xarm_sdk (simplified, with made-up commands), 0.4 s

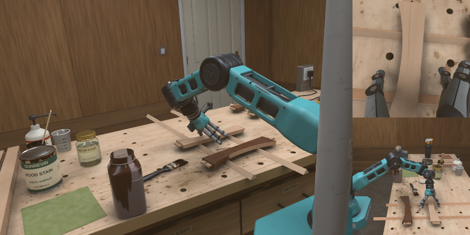R 611 5 31, 5 -53 -85, -98 -17 5, 106, tips 0 -61 123, 19 87 108, 0 61 124, -19 84 111. Camera -331 564 456, 88 -39 -29, -43 -90 -9
arm.set_servo_cartesian([611.5, 5.2, 30.9, 176.6, -31.9, -78.6])
arm.set_gripper_position(850)
arm.move_thumb(0.0, -61.4, 122.6)
arm.move_index(19.3, 86.6, 108.2)
arm.move_middle(0.0, 60.5, 123.8)
arm.move_ring(-19.3, 83.7, 110.8)

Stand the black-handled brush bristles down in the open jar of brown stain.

arm.set_servo_cartesian([597.0, 22.6, 57.8, 174.0, -30.6, -67.5])
arm.set_gripper_position(630)
arm.move_thumb(0.0, -47.5, 121.8)
arm.move_index(19.3, 85.9, 108.3)
arm.move_middle(0.0, 43.6, 122.6)
arm.move_ring(-19.3, 86.1, 108.4)
